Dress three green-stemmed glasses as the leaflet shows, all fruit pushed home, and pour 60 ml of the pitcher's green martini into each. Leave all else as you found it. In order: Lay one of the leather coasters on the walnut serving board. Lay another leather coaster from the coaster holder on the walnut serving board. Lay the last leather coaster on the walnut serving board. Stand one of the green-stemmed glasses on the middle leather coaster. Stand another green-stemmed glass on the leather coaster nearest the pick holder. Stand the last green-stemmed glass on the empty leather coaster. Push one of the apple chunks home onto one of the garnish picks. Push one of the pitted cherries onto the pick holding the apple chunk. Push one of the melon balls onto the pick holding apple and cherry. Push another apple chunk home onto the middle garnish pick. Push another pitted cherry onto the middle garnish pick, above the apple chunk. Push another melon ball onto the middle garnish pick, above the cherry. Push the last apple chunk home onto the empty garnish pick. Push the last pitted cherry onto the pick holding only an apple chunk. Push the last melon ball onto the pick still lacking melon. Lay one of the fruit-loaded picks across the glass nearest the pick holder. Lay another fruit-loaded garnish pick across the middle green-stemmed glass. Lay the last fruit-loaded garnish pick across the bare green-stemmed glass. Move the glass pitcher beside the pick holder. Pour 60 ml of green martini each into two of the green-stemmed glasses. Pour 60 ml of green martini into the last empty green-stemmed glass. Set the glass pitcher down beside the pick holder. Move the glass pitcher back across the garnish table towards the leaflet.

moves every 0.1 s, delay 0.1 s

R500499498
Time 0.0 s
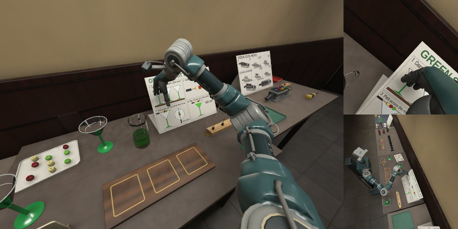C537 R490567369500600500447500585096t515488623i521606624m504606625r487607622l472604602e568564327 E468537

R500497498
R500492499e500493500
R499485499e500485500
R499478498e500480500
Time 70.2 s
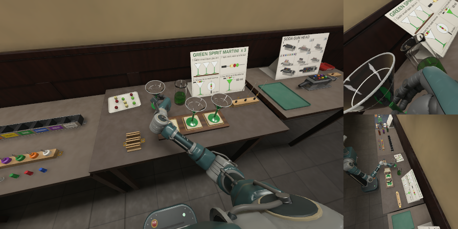C549 R481616377443529577580500560006t514532624i524553625m506552624r490542556l478542551e551625282 E487549

R524497448500496500500e541505468
R528498450501496500500e544500468
R532499454501496500500e548495467
R532502459501496500500e548490468
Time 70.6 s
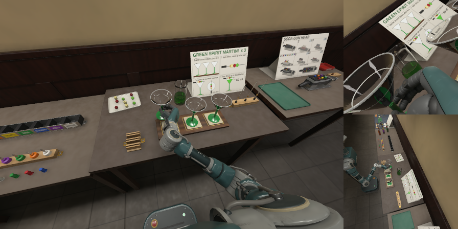C549 R492615356438530573576500565005t514532624i524553625m506552624r490542556l478542550e568628269 E487549

R523509472500497500500
R512515485
R503513495
hold
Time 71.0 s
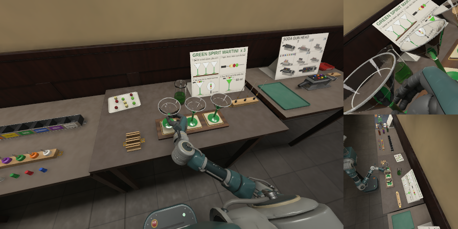C549 R500620347436530571574500567005t514532624i524553625m506552624r490542556l478542550e581625259 E487549

hold
hold
R500500499497500499500
R501502500494500498500
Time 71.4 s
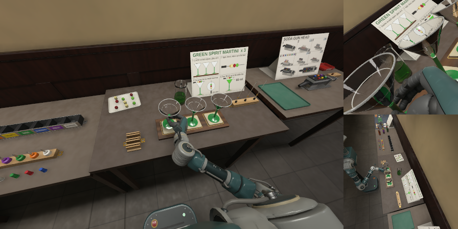C549 R500620347436530571574500567005t514532624i524553625m506552624r490542556l478542550e582625258 E487549

R501502501493500498500
R501502500493500498500
R501501499
R500500499498500499500
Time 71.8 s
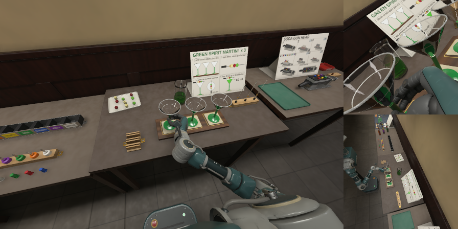C549 R501622347437538567574505567005t514532624i524553625m506552624r490542556l478542550e582624260 E487549

hold
R499499499
hold
R500502499
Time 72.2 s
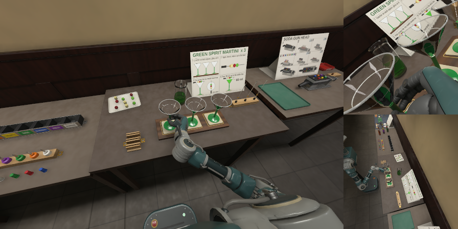C549 R501622347437539567574505567005t514532624i524553625m506552624r490542556l478542550e582624260 E487549

R499504499
R499505499
R499505499e503498501
R499505499
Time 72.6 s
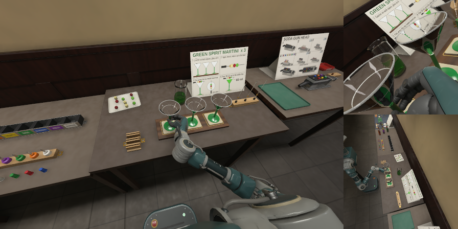C549 R501624347437539567574505567005t514532624i524553625m506552624r490542556l478542550e582624260 E487549

R500505499
R499506498
R499498499
hold
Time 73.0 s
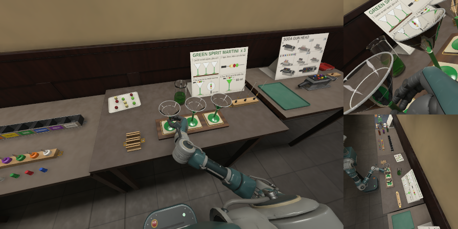C549 R501625347437539567574505567005t516532624i524553625m506552624r490542556l478542550e582624260 E487549

Rt499510497i499496499r500501500
hold
hold
hold
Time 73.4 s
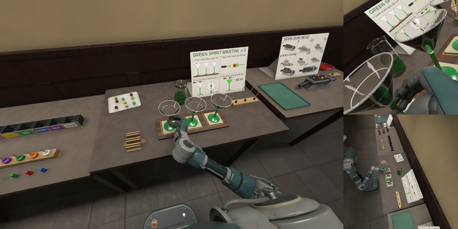C549 R501624347437539567574505567005t515533624i524553625m506552624r490543556l478542550e582624260 E487549

Rt500505499i499498499m500498499
Rt501500500i500501500m500499500
Rt500499500m500501500
Rt500498500i500502500m500502500
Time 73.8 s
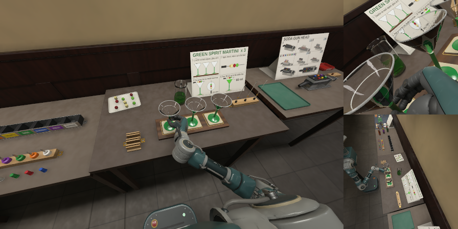C549 R501624347437539567574505567007t515532624i524554625m506553625r490543556l478542550e582624260 E487549

Rt500498500i500502500m500503500
Rt500498500i500503500m500503500
Rt500495500i500509500m500510500r500498503l500499503
Rt500497500i500509500r500497504
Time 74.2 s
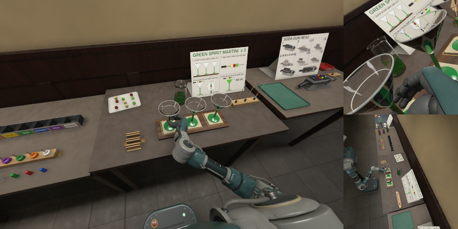C549 R501624347437539567574505567013t515529624i524557625m506556625r490543556l478542551e582624260 E487549

Rt500499500m500508500r500498506l501498506
Rt500501500m501503501l500499503
hold
Rr500500502l500500502
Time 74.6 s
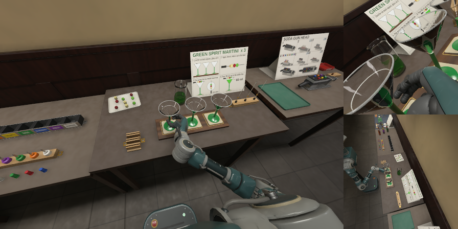C549 R501624347437539567574505567023t515527624i524565625m506565625r490540562l478540556e582624260 E487549

Rr500500502
Rr500500502
Rr500500502l500500502
R505499493t500495500i500505500m500506500
R514498482
R524496471l501499501e531485479
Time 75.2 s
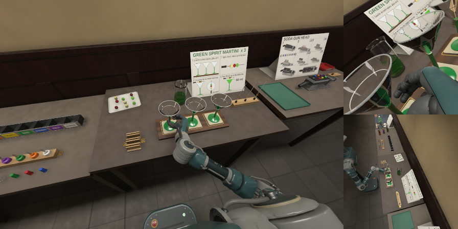C549 R502624346437539567574505567028t515525624i524568625m507568626r490540565l478540559e583624259 E487549

R530494465e539477474
R531489465504501499500e537475473
R527482469508503499500e529479473
R520470478515506499500e515489477
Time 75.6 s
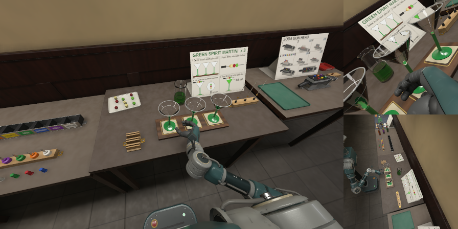C549 R514621333438538569575502566033t515523624i524570625m507571626r490540566l479539560e596616249 E487549

R513457488523509498500e500502482
R508449495528511498500e489511490
R505446498530512497500e484515497
R500449501528510496500e483514506
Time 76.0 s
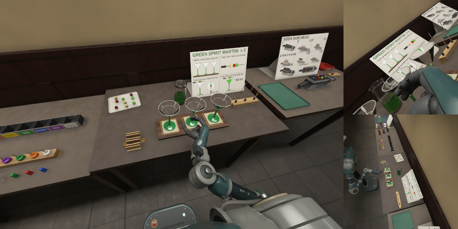C549 R520602329448515584582481554033t515523624i524570625m507571626r490540566l479539560e598615242 E487549

R493457505523506495500
R484465510516502492500
R475473514510498490500
R466482517503494487500
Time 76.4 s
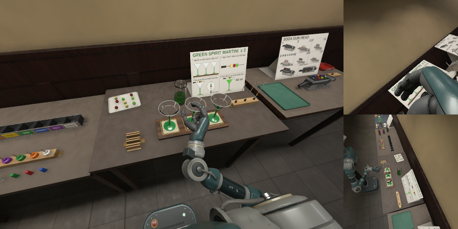C549 R517585332454494589583460540033t515523624i524570625m507571626r490540566l479539560e591621247 E487549

R457491520497490485500e485503535
R450497523491487483500e483500542
R445502526486485481500e479497549
R444504526482484481500e475493554
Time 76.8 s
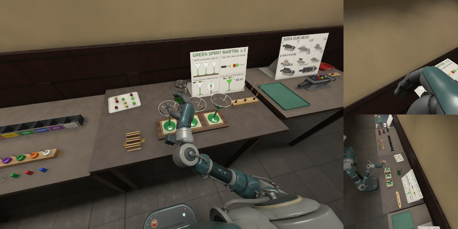C549 R499582340442511581566447554033t515523624i524570625m507571626r490540566l479539560e583623261 E487549

R446503524480485483500e472487557
R452499521477486486500e469481557
R460495517475488488500e467477555
R469490512472490492500e465475550
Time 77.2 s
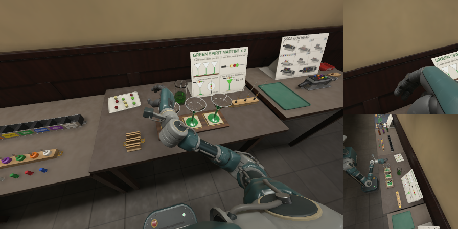C549 R478585349434545560541455579033t515523624i524570625m507571626r490540566l479539560e571619283 E487549

R478485507469493496500e462474544
R485483503470495498500e464475537
R490484501474497499500e468477528
R494489500481498499500
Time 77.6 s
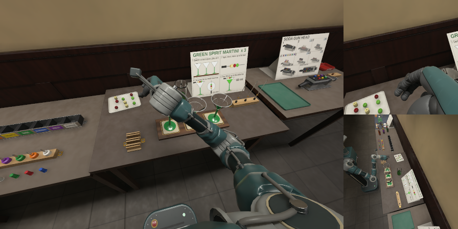C549 R470580351433567531531489594033t515523624i524570625m507571626r490540566l479539560e556609301 E487549

R497494499
hold
R500500498500500500500
hold
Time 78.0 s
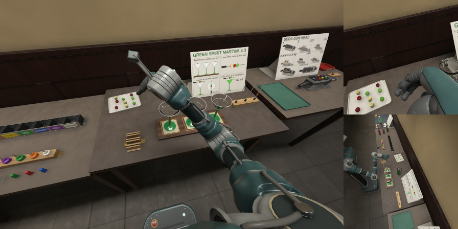C549 R469578351433571521530500595033t515523624i524570625m507571626r490540566l479539560e550605305 E487549

R499499499e508493505
R498499499e522480512
Re532468516
Re534461516
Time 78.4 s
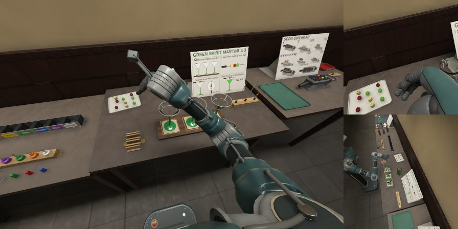C549 R469578351433571521530500595033t515523624i524570625m507571626r490540566l479539560e554601308 E487549

Re531460514
Re527459512
Re524457510
Re522456508
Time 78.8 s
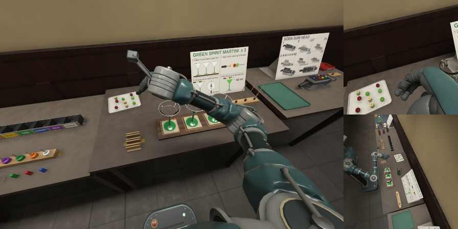C549 R469578351433571521531500595033t515523624i524570625m507571626r490540566l479539560e566585313 E487549

Re519456506
Re515457504
R499498498e514459502
Re509458501
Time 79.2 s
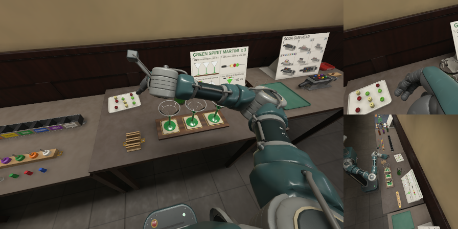C549 R469578351433571522531500595033t515523624i524570625m507571626r490540566l479539560e573567316 E487549

Re508457500
Re507457498
Re502458497
R499500499500500500500e502470497
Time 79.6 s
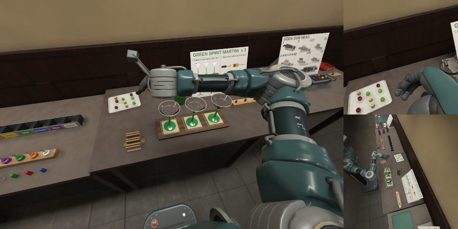C549 R469578351433571521530500595033t515523624i524570625m507571626r490540566l479539560e576550317 E487549

R499499499
hold
hold
hold
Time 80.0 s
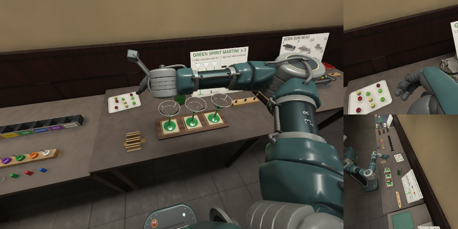C549 R469578351432571521530500595033t515523624i524570625m507571626r490540566l479539560e576542316 E487549

hold
Rt500496501i499505502m499496498
Rt500486502i497517503m498483486
Rt500474501i495526501m499474468
Rt501472498i495528496m501478460
Rt500479496i494518495m501490469
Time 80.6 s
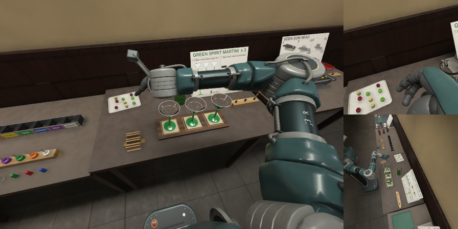C549 R469578351433571521530500595047t514509627i521587628m505553610r490540566l479539560e576542316 E487549

Rt500489497m501498481
hold
Rm500500495
hold
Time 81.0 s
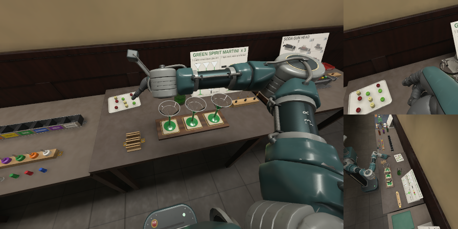C549 R469578351433571521530500595069t515488623i515601625m506543576r490540566l479539560e576542316 E487549

hold
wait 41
B502499506
B507498519
B513497537
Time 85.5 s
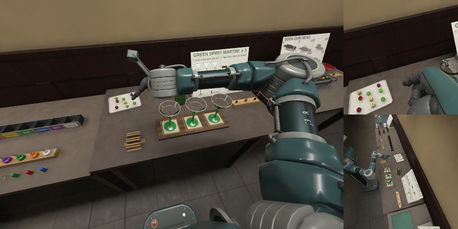C549 R469578351432571521530500595070t515488623i515601625m506543574r490540566l479539560e577542316 E487549

B519496552
B523496564
B526495571
B527495574
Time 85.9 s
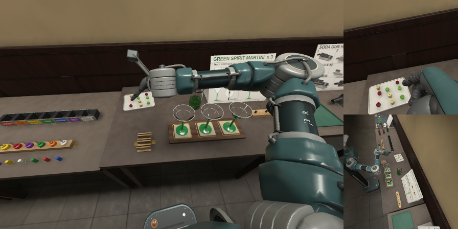C549 R469578352432571521530500595070t515488623i515601625m506543574r490540566l479539560e578542313 E487549

B527495573
B525496567
B521496558
B516497545
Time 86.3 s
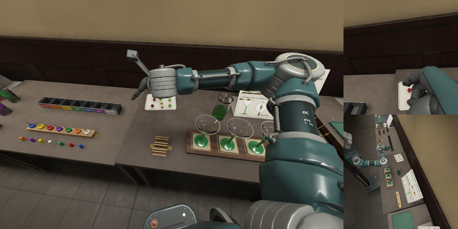C549 R469578351433571521530500595070t515488623i515601625m506543574r490540566l479539560e578542313 E487549

R500499497 B510498529
B504499512
hold
hold
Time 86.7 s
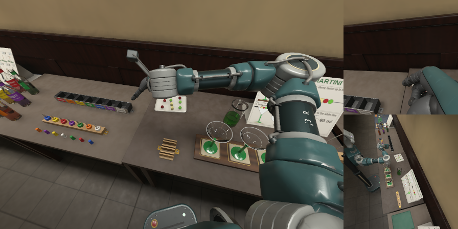C549 R469578351433571521530500595070t515488623i515601625m506543574r490540566l479539560e576542315 E487549

hold
hold
hold
hold
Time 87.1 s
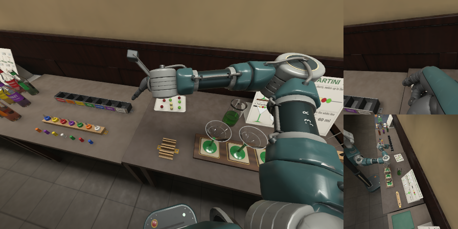C549 R469578351433571521530500595070t515488623i515601625m506543574r490540566l479539560e576542316 E487549

hold
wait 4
R506509507499504498500t500509501i500497500
R514520515498508496500t500515501i500492500
R521529523496511495500t500516501i500491500
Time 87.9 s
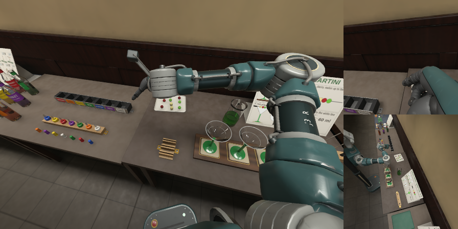C549 R470579352433571522532500595067t515490623i515600626m506543574r490540566l479539560e576543316 E487549

R524533526496512494500t500514500i500494499e502509500
R525535528496513494500t500514500i500492499e500510501
R525534528496513493500t500513500i500489500e498511502
R525535528495513493500t500512500i500489500e495510503
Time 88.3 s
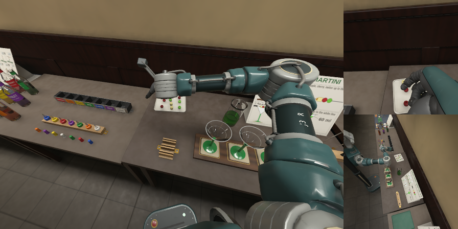C549 R480592363443578528547503588042t515509624i515589626m506543574r490540566l479539560e576546316 E487549

R525536528496514493500t500510500i500488500
R525535529496514494500t500499500i500496500
R525535528496513493500t500502499i500495499m500500499l500500499
R525534528496513493500t500499500i500497500m500501500l500501500e487512505
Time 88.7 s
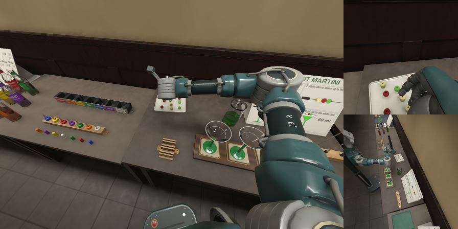C549 R491608376457584532563503577024t515521624i515575626m506543574r490540566l479539560e574552317 E487549

R524534528496513493500t500503500i500495500l500501500e483512506
R521530525496512494500t500503500m500500501l500500501e484512505
R518524520497510496500t500504500i500496500m500499500l500499500e486512504
R511514511499506497500t500501500i500499500m500500501e492507502
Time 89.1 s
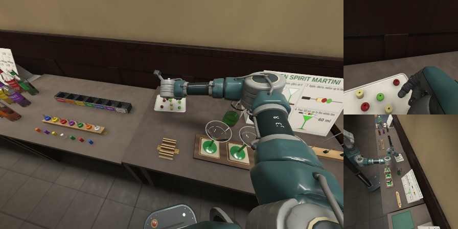C549 R501622387471590533576501565021t515522624i515571625m506544574r490540566l479540560e568557319 E487549

Rt500501500i500497499m500501500
Ri499500500m500501500
hold
Ri500501500
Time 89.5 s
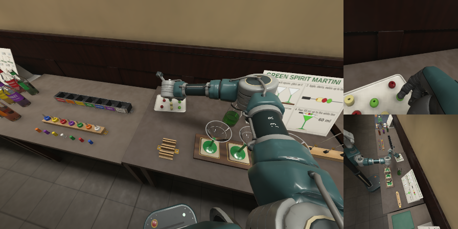C549 R505626391475591533579500561018t515524624i515569625m506544574r490540566l479539560e566558320 E487549

hold
R498506500
R496516501
R494526502
R493529503
